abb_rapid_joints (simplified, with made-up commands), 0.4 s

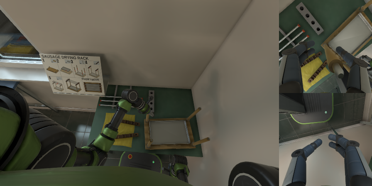R joints 0 -30 78 0 -84 0, 104 -220 750, 7 0 -100, 100 0 7, 16, tips 0 -18 145, 12 16 146, -12 16 146. L joints -16 -7 111 46 -97 71, 424 20 1041, 29 -24 -93, -59 -81 2, 56, tips 0 37 145, 12 -36 147, -12 -36 146. Torso joints 836. Base. Camera 97 13 1825, 49 10 -86, 20 -98 0
T_ROB_R: MoveAbsJ [-0.3,-29.6,78.1,0.2,-84.4,0.2], v10, fine, tool0;
T_ROB_R: g_MoveTo 16.2;
T_ROB_R: Set_thumb [0.0,-17.6,145.3];
T_ROB_R: Set_index [11.5,15.7,146.3];
T_ROB_R: Set_middle [-11.5,15.7,146.4];
T_ROB_L: MoveAbsJ [-15.8,-7.0,110.9,46.4,-97.5,70.9], v10, fine, tool0;
T_ROB_L: g_MoveTo 55.6;
T_ROB_L: Set_thumb [0.0,36.9,145.3];
T_ROB_L: Set_index [11.5,-35.9,146.7];
T_ROB_L: Set_middle [-11.5,-35.7,146.4];
Set_torso [835.7];
Set_base [0.0,0.0,0.0];

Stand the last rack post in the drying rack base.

T_ROB_R: g_MoveTo 16.0;
T_ROB_R: Set_index [11.5,15.3,146.3];
T_ROB_R: Set_middle [-11.5,15.3,146.4];
T_ROB_L: MoveAbsJ [-18.7,-1.2,107.0,42.8,-102.4,83.5], v60, fine, tool0;
T_ROB_L: g_MoveTo 55.9;
T_ROB_L: Set_thumb [0.0,37.2,145.3];
T_ROB_L: Set_index [11.5,-35.6,146.7];
T_ROB_L: Set_middle [-11.5,-36.4,146.5];
Set_base [0.1,0.0,0.0];
